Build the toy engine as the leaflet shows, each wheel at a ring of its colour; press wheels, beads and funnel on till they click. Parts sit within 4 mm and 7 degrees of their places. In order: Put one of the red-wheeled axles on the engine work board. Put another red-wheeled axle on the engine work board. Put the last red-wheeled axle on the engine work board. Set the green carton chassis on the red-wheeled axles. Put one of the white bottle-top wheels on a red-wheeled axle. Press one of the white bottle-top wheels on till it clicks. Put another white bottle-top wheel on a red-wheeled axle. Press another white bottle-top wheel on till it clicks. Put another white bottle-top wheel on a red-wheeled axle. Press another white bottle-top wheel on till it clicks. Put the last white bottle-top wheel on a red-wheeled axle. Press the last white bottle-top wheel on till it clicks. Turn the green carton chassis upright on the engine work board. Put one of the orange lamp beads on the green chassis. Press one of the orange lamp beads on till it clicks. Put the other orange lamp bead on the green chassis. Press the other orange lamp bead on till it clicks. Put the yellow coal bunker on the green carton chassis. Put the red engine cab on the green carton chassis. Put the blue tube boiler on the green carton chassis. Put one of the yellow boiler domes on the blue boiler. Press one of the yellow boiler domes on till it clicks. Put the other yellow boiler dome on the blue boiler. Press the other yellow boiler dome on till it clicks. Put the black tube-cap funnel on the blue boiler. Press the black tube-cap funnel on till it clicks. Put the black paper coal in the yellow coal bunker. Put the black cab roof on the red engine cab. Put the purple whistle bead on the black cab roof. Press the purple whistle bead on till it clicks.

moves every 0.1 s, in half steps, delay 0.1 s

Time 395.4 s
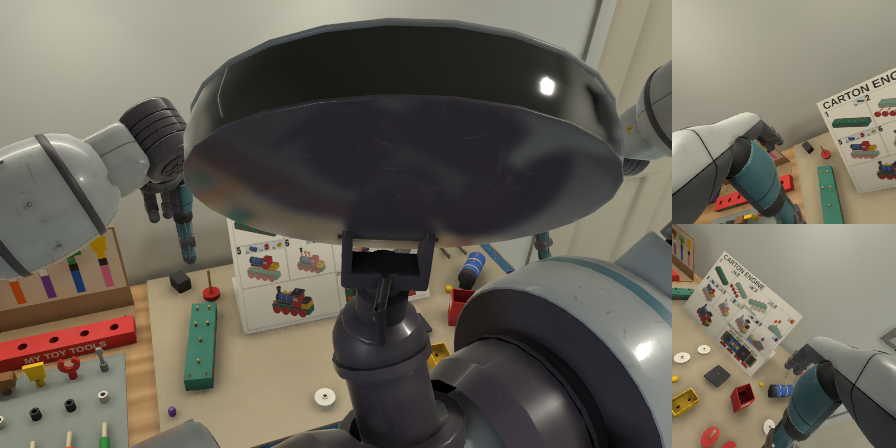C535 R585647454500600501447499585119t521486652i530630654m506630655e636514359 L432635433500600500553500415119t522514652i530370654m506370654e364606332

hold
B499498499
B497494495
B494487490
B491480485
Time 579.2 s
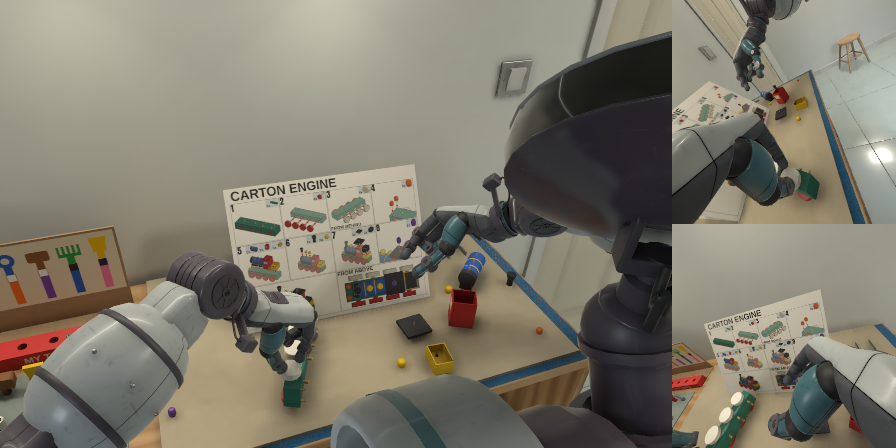C535 R539657446430566473483521596034t522520654i521595655m509555592e694622413 L482681404501600502423502436003t521459653i524424655m508446593e402647294

Lt500495500i501505500
Lt500495500i501504500
Lt500495500i500504500
Lt500495500i500504500
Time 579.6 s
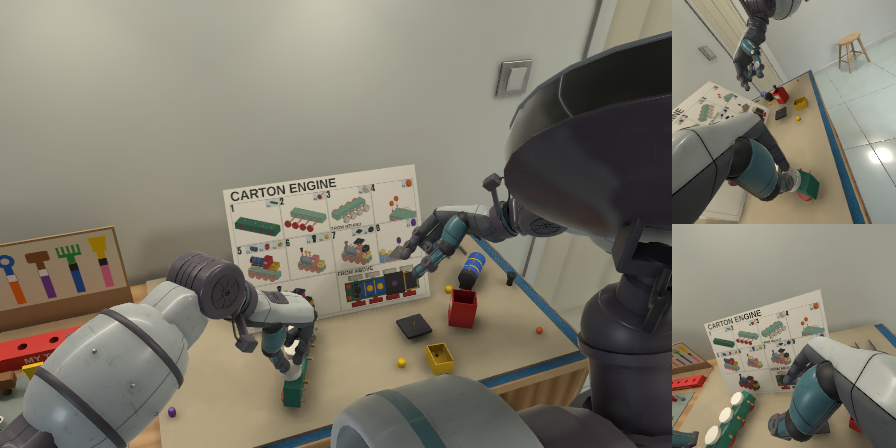C535 R539657446430566473483521596034t522520654i521595655m509555592e694622413 L482681404501600502423502436000t522454653i525428655m508446593e402647294

Lt500495500i500504500
Li501505500
Lt500497499i501503499
Lt501488496i502512496m500500497
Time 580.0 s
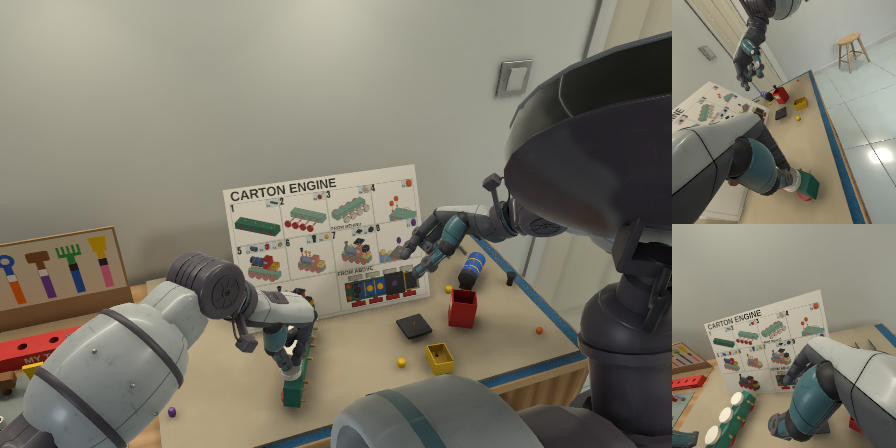C535 R539657446430566473483521596034t522520654i521595655m509555592e694622413 L482681404501600502423502436000t522450654i525433655m508446593e402647294

Lt501485495i502514495m500501496
Lt500493498i500506498
L500502500t500496499i500504499m500500496
Lt501497499i501503499m500500496
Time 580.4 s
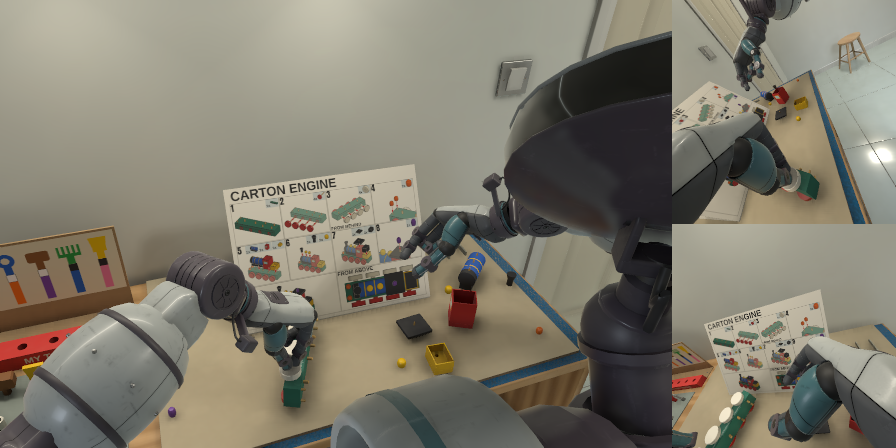C535 R539657446430566473483521596034t522520654i521595655m509555592e694622413 L482681404501600502423502436000t521449653i525433655m508447589e402647294

L500502500
L500506500m500499497
L500510500t500497498m500499499
L500514500i500503499
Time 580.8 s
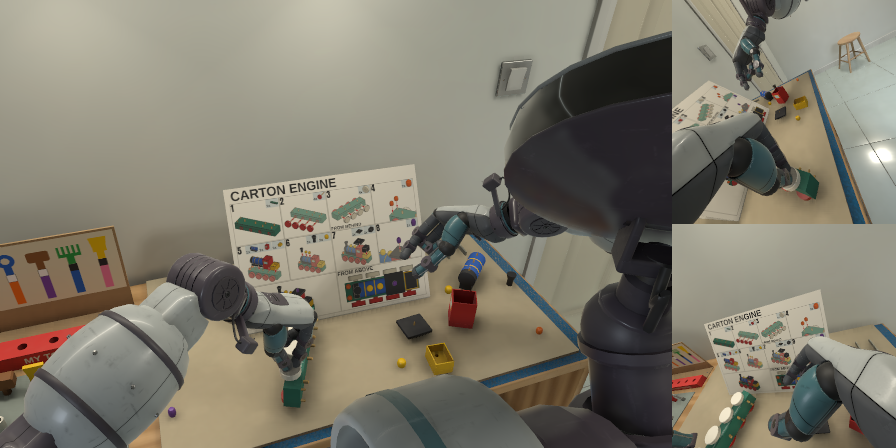C535 R539657446430566473483521596034t522520654i521595655m509555592e694622413 L482682404501600502423502436000t521449653i525433655m508445585e402647294

L500518500t501488496i502512496
L500522500t502478492i503521492m500500499
L498528501t503474490i505525489m500500497
L497530502m500500496
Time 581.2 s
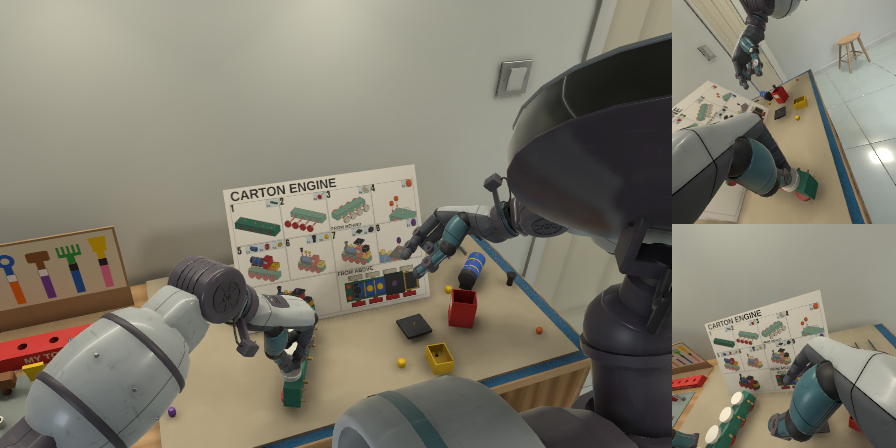C535 R539657446430566473483521596034t522520654i521595655m509555592e694622413 L482683404501600502423502436000t521448653i525434655m508445584e402648294

L497536502t504475490i505525489
L498538504m500499497e502504495
hold
L497532502
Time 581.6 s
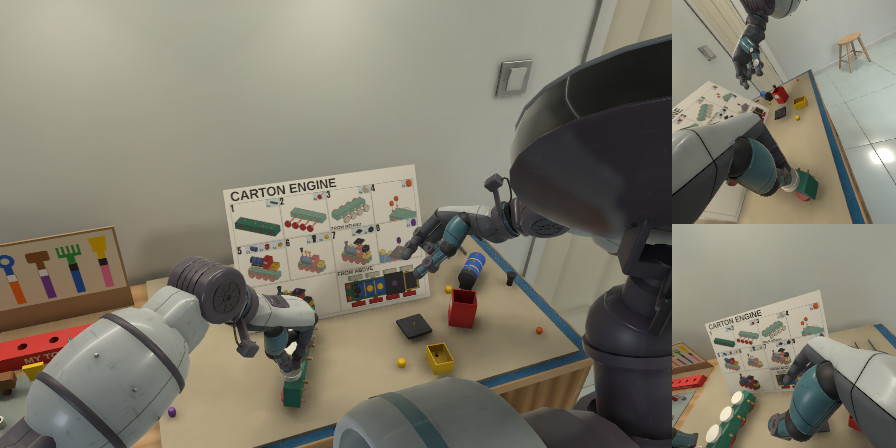C535 R539656446430566473483521596034t522520654i521595655m509555592e694622413 L482683404501600502423503436000t521448653i525435655m508445580e402647294

L497520502
L498508501
L498498501
L498492501
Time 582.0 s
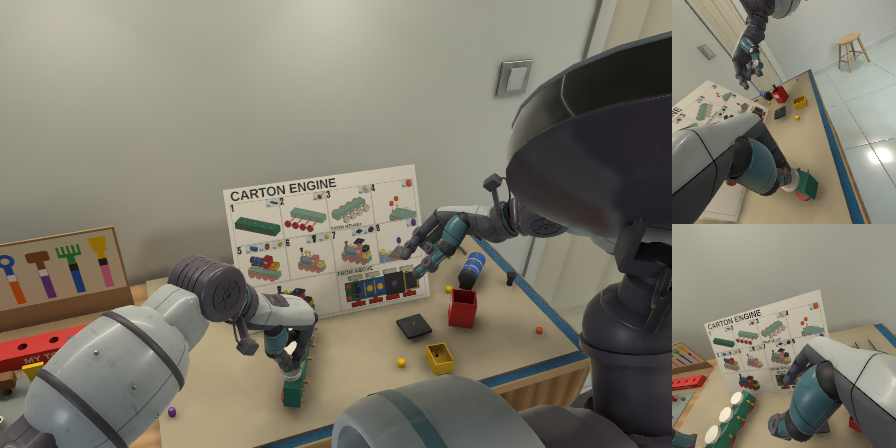C535 R539657446430566473483521596034t522520654i521595655m509555592e694622413 L482683404501600501423502436000t520448653i525434655m508444579e402647294

hold
Lm500500499
hold
hold
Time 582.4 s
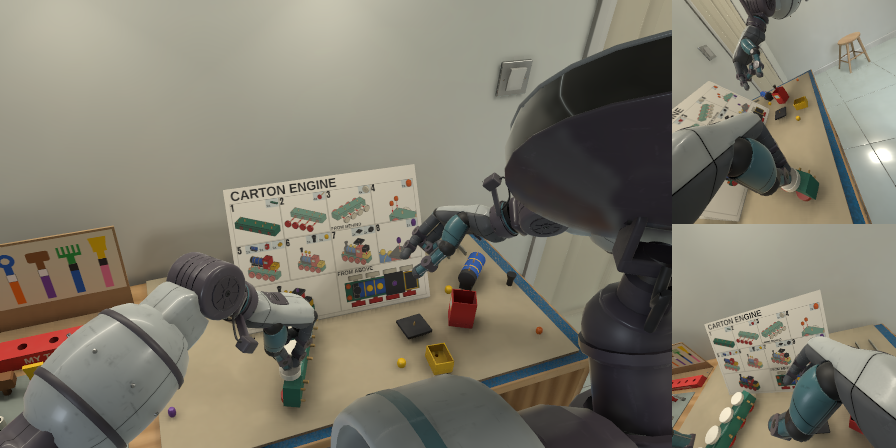C535 R539657446430566473483521596034t522520654i521595655m509555592e694622413 L482682404501600502423502436000t520448653i525434655m508444578e402647294

Lt504479492i504521491m500500501
Lt502497497i501503497m500501506
Lt501520501i498483500m500501511
Lt501525501i498477500m500499509
Lt500524501i497478501m500499505
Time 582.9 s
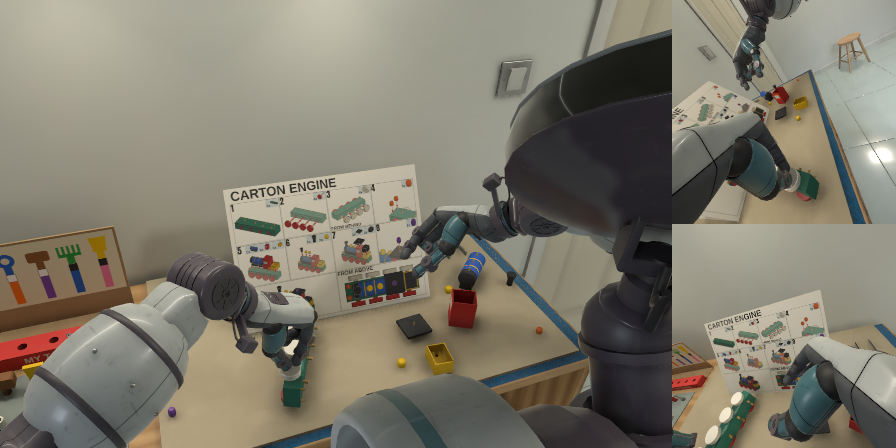C535 R539657446430566473483521596034t522520654i521595655m509555592e694622413 L482682404501600502423502436007t521461653i524422655m508445588e402647294

L500500500m500500503
Lm500500502
Lt500501500m500500502
Lm500500502
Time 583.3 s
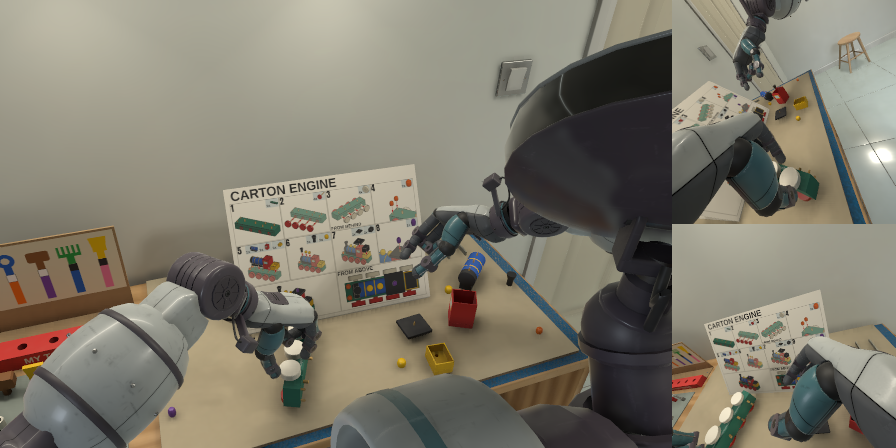C535 R539657446430566473483521596034t522520654i521595655m509555592e694622413 L482682404501600502423502436026t521474653i522410655m508445591e402647294

hold
L500506500m500501501
L499516503m500501501
L499524503
L500524500
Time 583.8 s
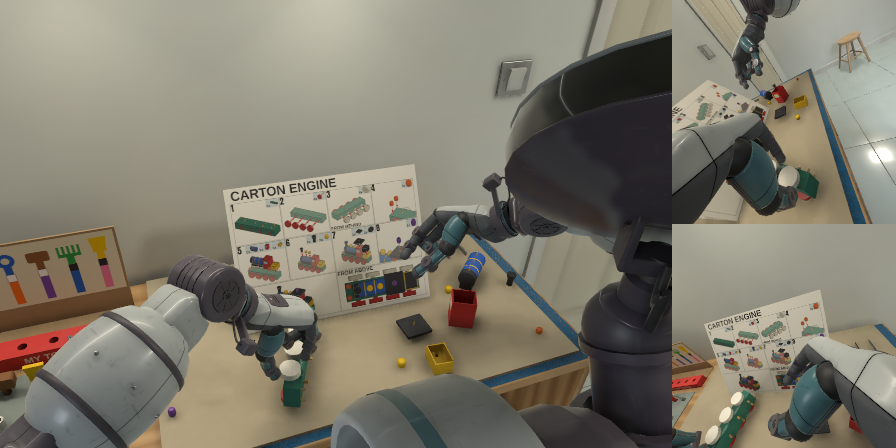C535 R539657446430566473483521596034t522520654i521595655m509555592e694622413 L482684405501600502423502436025t521474653i522410655m509446593e402647294

L502516499
L500506500
hold
hold
hold
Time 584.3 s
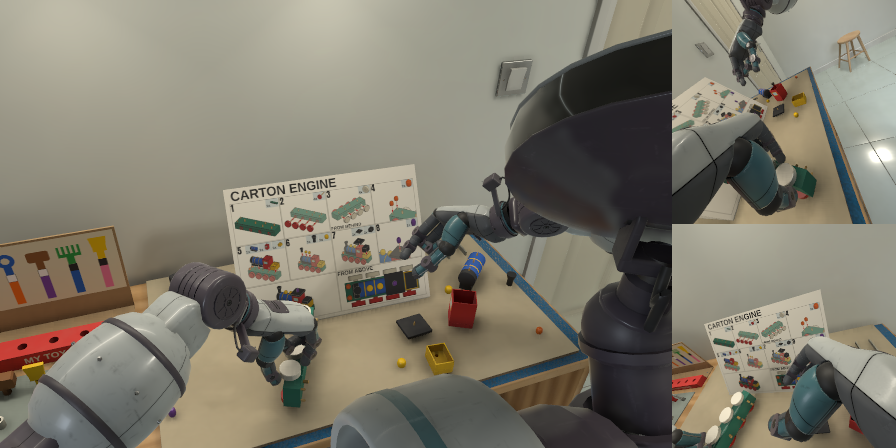C535 R539657446430566473483521596034t522520654i521595655m509555592e694622413 L482686405501600502423502436025t521474653i522410655m509446593e402648294

Lt500497500i500503500
Lt500495500i500505500
hold
Lt500496500i500505500
Lt500501500i500501500
Lt501497499i501505499m500500499
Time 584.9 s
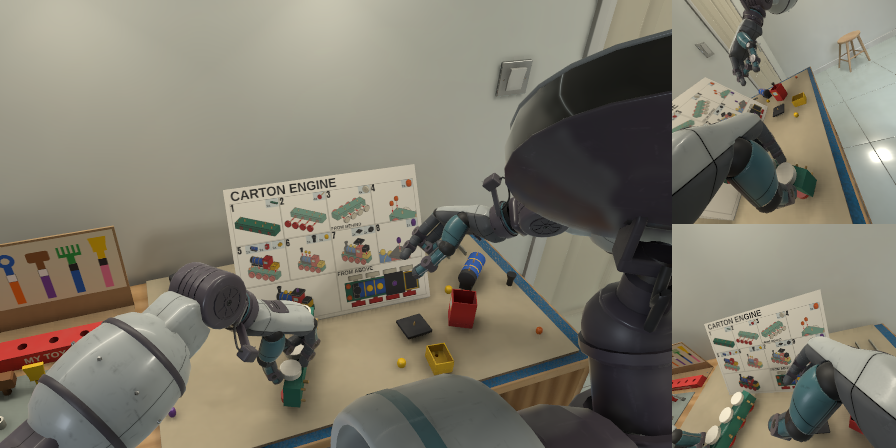C535 R539657446430566473483521596034t522520654i521595655m509555592e694622413 L482686405501600502423502436019t521470653i522414655m509446593e402648294

Lt501493498i501507498m500501496
Li501507498
Li501507499m500500496
Lt500493499m500500496
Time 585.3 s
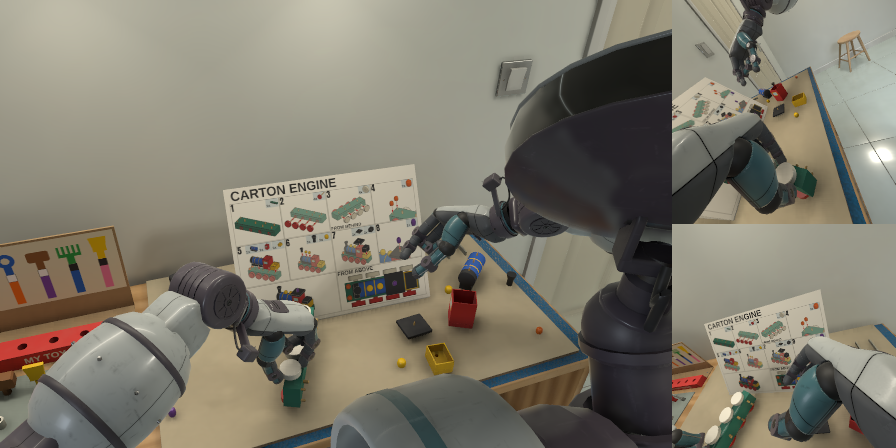C535 R539657446430566473483521596034t522520654i521595655m509555592e694622413 L482686405501600502423502436018t522469653i523416654m509447589e402648294

Lm500500496
Lm500500496
L500498500
L500494500m500500496
